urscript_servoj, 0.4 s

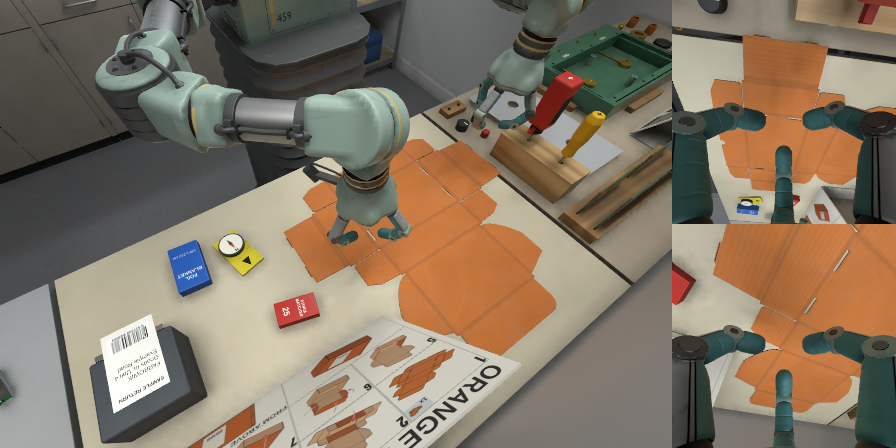R joints 90 29 -85 75 -121 108 102, 592 -157 114, -1 13 -99, 0 99 13, 40, tips 0 -28 133, 24 14 133, -24 14 133. L joints 80 38 -66 94 -141 132 43, 526 203 137, -2 -10 -99, 80 60 -7, 40, tips 0 28 133, 24 -14 132, -24 -14 133. Torso joints 357. Base. Camera 807 -365 578, -46 30 -84, 54 84 1
servoj([1.5636, 0.5036, -1.4878, 1.3103, -2.1098, 1.8895, 1.7721]) # right
rq_move(183) # right
set_thumb([0.000, -0.028, 0.133]) # right
set_index([0.024, 0.014, 0.133]) # right
set_middle([-0.024, 0.014, 0.133]) # right
servoj([1.3982, 0.6634, -1.1481, 1.6427, -2.4578, 2.2971, 0.7546]) # left
rq_move(183) # left
set_thumb([0.000, 0.028, 0.133]) # left
set_index([0.024, -0.014, 0.132]) # left
set_middle([-0.024, -0.014, 0.133]) # left
set_torso([0.357])
set_base([0.000, 0.000, 0.0000])

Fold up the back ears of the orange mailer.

servoj([1.4342, 0.4436, -1.4792, 1.1040, -2.1156, 1.7451, 1.6804]) # right
rq_move(182) # right
servoj([1.3435, 0.4713, -1.1240, 1.2480, -2.5065, 2.1436, 1.3640]) # left
set_thumb([0.000, 0.027, 0.133]) # left
set_index([0.024, -0.013, 0.133]) # left
set_torso([0.356])
set_base([0.000, 0.000, 0.0002])
